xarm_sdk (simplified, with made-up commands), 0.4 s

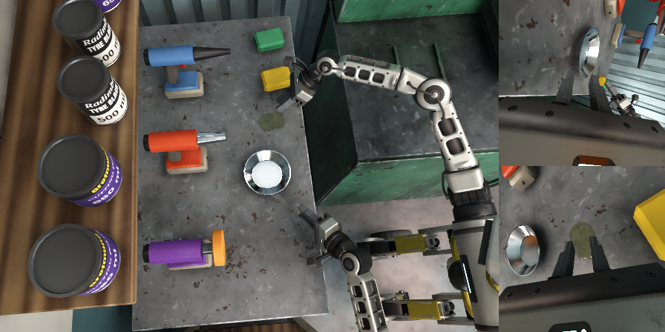R 534 -574 79, 61 19 -77, -10 -95 -31, 25. L 505 -216 88, 50 -73 -47, 11 -48 87, 25. Camera 670 -54 1139, -2 -29 -96, -100 8 -1
right.set_servo_cartesian([533.6, -574.1, 78.6, -158.1, -34.2, -18.7])
right.set_gripper_position(197)
left.set_servo_cartesian([505.1, -216.5, 87.6, 118.2, -9.0, 29.4])
left.set_gripper_position(191)

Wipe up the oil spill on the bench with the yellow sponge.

right.set_servo_cartesian([517.4, -670.6, 88.1, -174.7, -43.6, -10.9])
left.set_servo_cartesian([461.5, -178.4, 114.1, 118.3, -8.9, 29.3])
